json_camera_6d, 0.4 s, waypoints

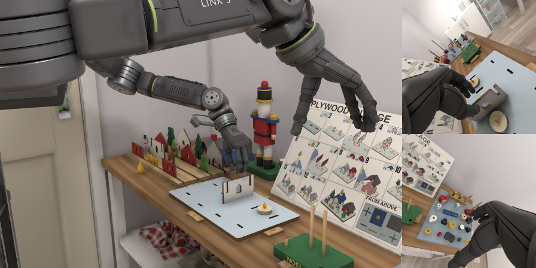R 182 -11 622, 3 96 27, 98 -9 19, 81, tips 13 -10 103, 18 89 104, 3 90 105, -11 90 102, -24 88 86. L 96 94 1196, 9 97 22, -52 -14 84, 20, tips 13 -23 105, 20 -56 106, 5 -55 106, -8 -34 54, -18 -33 50. Base. Camera 1280, -4 -96 -27
{"right": {"position": [0.182, -0.011, 0.622], "rotation": [-0.207, -0.258, 0.944, 0.978, -0.086, 0.190], "gripper": 0.081, "thumb": [0.013, -0.010, 0.103], "index": [0.018, 0.089, 0.104], "middle": [0.003, 0.090, 0.105], "ring": [-0.011, 0.090, 0.102], "little": [-0.024, 0.088, 0.086]}, "left": {"position": [0.096, 0.094, 1.196], "rotation": [-0.850, 0.186, -0.494, -0.520, -0.140, 0.843], "gripper": 0.020, "thumb": [0.013, -0.023, 0.105], "index": [0.020, -0.056, 0.106], "middle": [0.005, -0.055, 0.106], "ring": [-0.008, -0.034, 0.054], "little": [-0.018, -0.033, 0.050]}, "base": [0.000, 0.000, 0.000]}

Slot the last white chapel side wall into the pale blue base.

{"right": {"position": [0.182, -0.012, 0.623], "rotation": [-0.206, -0.258, 0.944, 0.978, -0.086, 0.190], "gripper": 0.081, "thumb": [0.013, -0.010, 0.103], "index": [0.018, 0.089, 0.104], "middle": [0.003, 0.090, 0.105], "ring": [-0.011, 0.090, 0.102], "little": [-0.024, 0.088, 0.086]}, "left": {"position": [0.019, 0.059, 1.308], "rotation": [-0.510, 0.388, -0.768, -0.855, -0.126, 0.503], "gripper": 0.020, "thumb": [0.013, -0.023, 0.105], "index": [0.020, -0.056, 0.106], "middle": [0.006, -0.055, 0.106], "ring": [-0.008, -0.034, 0.055], "little": [-0.018, -0.033, 0.049]}, "base": [0.000, 0.000, 0.000]}
